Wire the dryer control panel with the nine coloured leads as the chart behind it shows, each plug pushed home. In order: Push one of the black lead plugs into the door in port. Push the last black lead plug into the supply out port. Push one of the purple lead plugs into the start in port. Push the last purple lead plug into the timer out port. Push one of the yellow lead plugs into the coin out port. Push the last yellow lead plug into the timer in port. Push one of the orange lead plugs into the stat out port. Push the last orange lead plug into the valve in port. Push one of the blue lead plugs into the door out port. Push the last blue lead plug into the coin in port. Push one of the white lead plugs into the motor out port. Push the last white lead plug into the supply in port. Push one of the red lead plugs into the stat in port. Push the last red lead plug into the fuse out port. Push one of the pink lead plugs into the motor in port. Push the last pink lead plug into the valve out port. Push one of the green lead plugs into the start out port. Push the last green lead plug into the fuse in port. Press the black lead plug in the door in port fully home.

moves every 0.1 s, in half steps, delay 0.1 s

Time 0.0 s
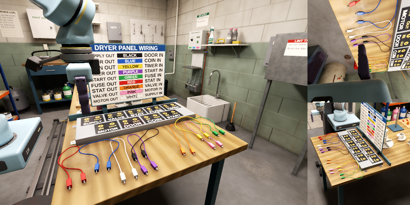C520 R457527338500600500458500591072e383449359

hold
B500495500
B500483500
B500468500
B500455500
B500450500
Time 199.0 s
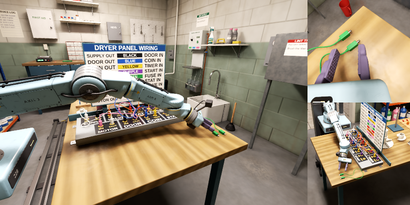C520 R565575385585550483481500402039e451522365

hold
R506506500
R513512501
R516520500
R520520499
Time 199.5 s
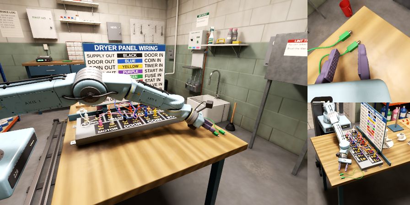C520 R566576385585550484481499402039e451525365

R520520499
R516518500
hold
R502504499500502500500
hold
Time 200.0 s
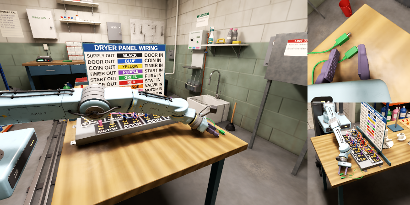C520 R571581385585550484481500402039e452539368

hold
R500500500502500499460
hold
hold
hold
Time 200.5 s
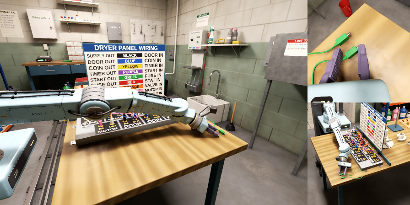C520 R571581385585550483480500402029e452539368

R500500500
hold
R500498500
R500488500
R500476500
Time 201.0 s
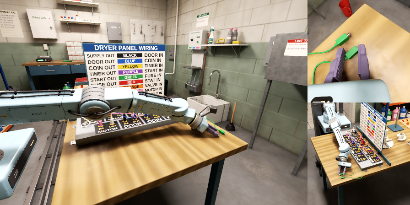C520 R571581385585550483480500402026e452539368

R500464500
R500458500
R500470500
R500490500
hold
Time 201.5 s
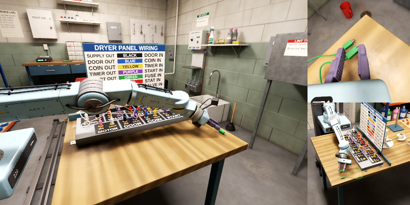C520 R571572385585550483480500402026e452533367

hold
R486480495500502500500
R470462489499506502500
R453468479501508502500
R444496477501510502500e481410484
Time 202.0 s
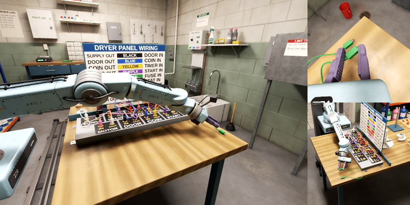C520 R568568384584550481479500402026e451523365

R440506474501510502500e480424487
R426508472501512504500e475422492
R412514465501516504500e470424497
R401518462501518504500e468428498
R399522460499518504500e470440497
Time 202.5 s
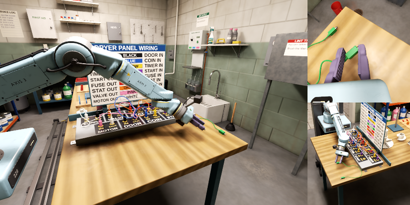C520 R549569376581552473468501405026e444500362

R412524457499516504500
R431530450501514502500
R457532445501514502500
R480534447501510502500
R494530454501506502500
